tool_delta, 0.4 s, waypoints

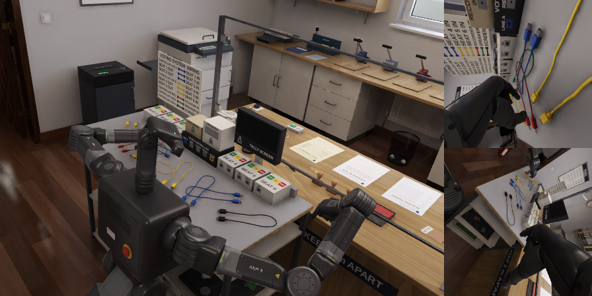R 446 868 1045, 25 94 24, -69 0 72, 72, tips 15 -12 123, 15 106 124, 6 44 74, -10 40 66, -22 39 59. L -343 1026 1774, -61 69 40, -54 0 -84, 17, tips 15 -24 124, 15 -69 125, 6 -43 75, -10 -40 66, -21 -39 60. Base. Camera 1941, 4 49 87, 100 -9 0

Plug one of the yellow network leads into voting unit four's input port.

R500500500500500500499t500500500i500500500m500500500r500500500l500500501 L537493523499499500501t500501500i500501500m500500500r500499500l500499500 B500500500
